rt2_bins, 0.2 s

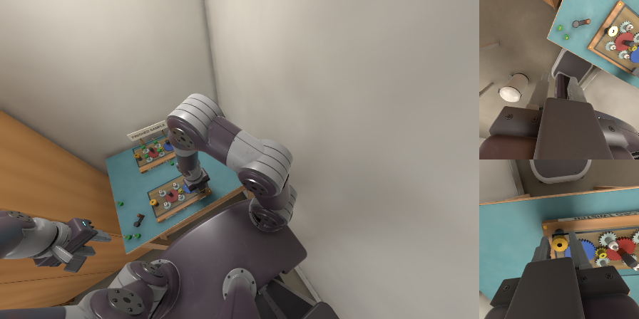R 329 -35 62, 0 0 -100, -9 100 0, 36. L 247 292 249, 0 0 -100, 29 -96 0, 36. Base. Camera -1 -36 770, 44 -28 -85, -54 -84 0

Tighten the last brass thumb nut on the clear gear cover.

0 128 128 128 128 128 128 157 128 128 128 128 128 128 157 128 128 128
